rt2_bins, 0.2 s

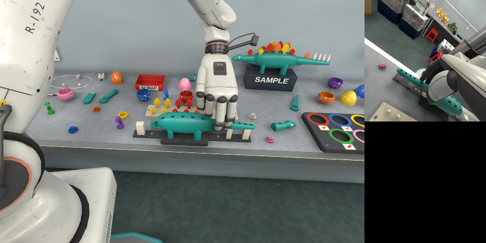R 346 -408 75, -2 0 -100, -99 13 2, 17, tips 22 47 176, 34 86 178, 7 86 178, -14 61 80, -31 59 72. Base. Camera -129 -230 491, 76 -10 -65, -12 -99 1

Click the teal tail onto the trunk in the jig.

0 128 127 130 127 128 127 246 126 99 140 130 144 134 128 142 134 128 128 128 128 128 128 128 128 128
